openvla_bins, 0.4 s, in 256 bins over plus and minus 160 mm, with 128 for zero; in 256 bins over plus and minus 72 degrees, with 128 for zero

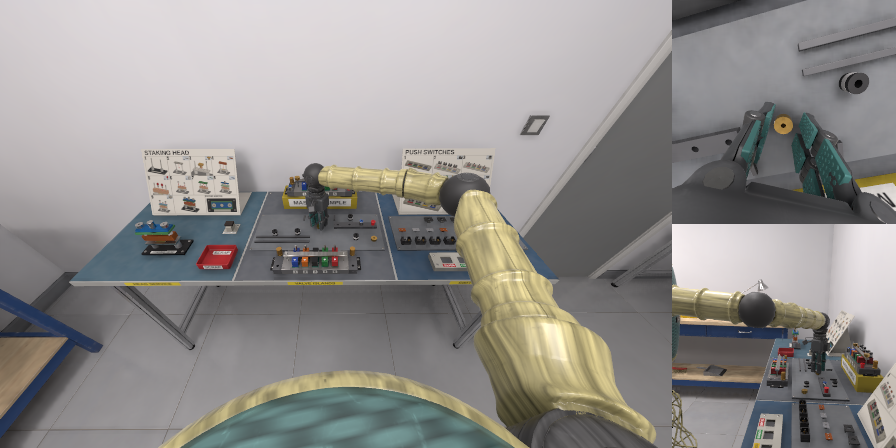R -74 -7 974, 0 74 68, -87 -33 36, 35. Head -10 42. Camera 681, 0 -74 -67

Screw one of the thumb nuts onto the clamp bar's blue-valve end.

128 132 132 128 128 128 79 128 128
